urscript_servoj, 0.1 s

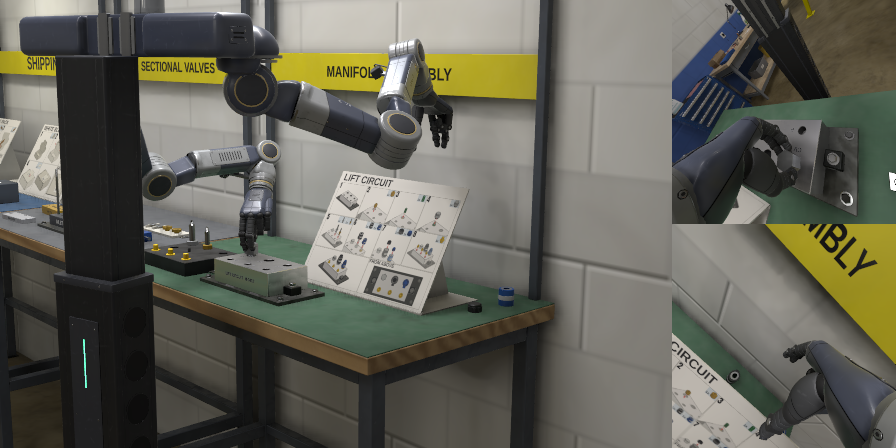R joints 49 73 -53 82 49 -87 21, 604 -330 351, 0 0 -100, 100 -9 0, 96, tips 15 -12 123, 24 105 124, 6 106 125, -10 40 66, -21 39 60. L joints 5 44 -38 56 56 -115 -122, 437 69 95, 0 0 -100, 91 42 0, 26, tips 16 -26 124, 24 -67 125, 6 -67 124, -10 -43 56, -22 -41 51. Torso joints 776. Base. Camera -1381 -1355 571, 83 53 -18, 54 -84 0
servoj([0.8559, 1.2695, -0.9306, 1.4258, 0.8566, -1.5174, 0.3661]) # right
rq_move(0) # right
set_thumb([0.015, -0.012, 0.123]) # right
set_index([0.024, 0.105, 0.124]) # right
set_middle([0.006, 0.106, 0.125]) # right
set_ring([-0.010, 0.040, 0.066]) # right
set_little([-0.021, 0.039, 0.060]) # right
servoj([0.0908, 0.7719, -0.6642, 0.9740, 0.9827, -2.0056, -2.1328]) # left
rq_move(187) # left
set_thumb([0.016, -0.026, 0.124]) # left
set_index([0.024, -0.067, 0.125]) # left
set_middle([0.006, -0.067, 0.124]) # left
set_ring([-0.010, -0.043, 0.056]) # left
set_little([-0.022, -0.041, 0.051]) # left
set_torso([0.776])
set_base([0.000, 0.000, 0.0000])

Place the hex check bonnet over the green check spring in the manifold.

servoj([0.8551, 1.2723, -0.9293, 1.4258, 0.8582, -1.5200, 0.3668]) # right
set_little([-0.022, 0.039, 0.060]) # right
servoj([0.1363, 0.7613, -0.6988, 1.0097, 1.0308, -1.9671, -2.0409]) # left
rq_move(180) # left
set_thumb([0.016, -0.024, 0.124]) # left
set_index([0.024, -0.069, 0.125]) # left
set_middle([0.006, -0.069, 0.124]) # left
set_little([-0.021, -0.041, 0.051]) # left
set_torso([0.775])
set_base([0.000, 0.000, 0.0001])
